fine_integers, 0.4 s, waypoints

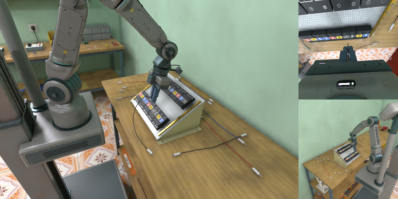R 410 -95 146, -23 1 -97, 1 -100 -1, 7. Base. Camera 124 -675 564, 35 76 -55, 91 -41 1
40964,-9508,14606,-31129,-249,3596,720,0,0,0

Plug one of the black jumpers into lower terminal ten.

42258,-8897,12352,-31096,-39,3441,0,4,0,0
